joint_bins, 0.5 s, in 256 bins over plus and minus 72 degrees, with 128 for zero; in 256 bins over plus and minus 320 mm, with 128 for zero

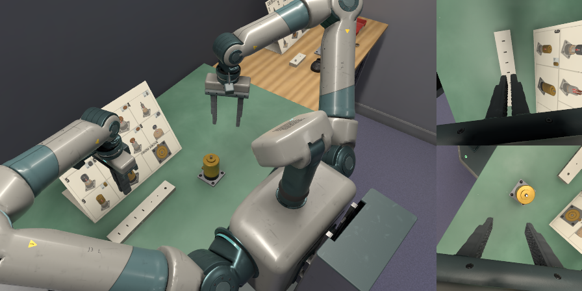R joints 148 35 -117 124 -46 76 125, 406 -151 1097, 0 0 -100, 79 61 0, 65. L joints 142 43 -124 124 -57 76 -14, 453 222 1037, 0 0 -100, 99 17 0, 7. Torso joints 596. Camera -106 389 1802, 48 -47 -74, -69 -72 1

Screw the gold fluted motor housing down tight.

done
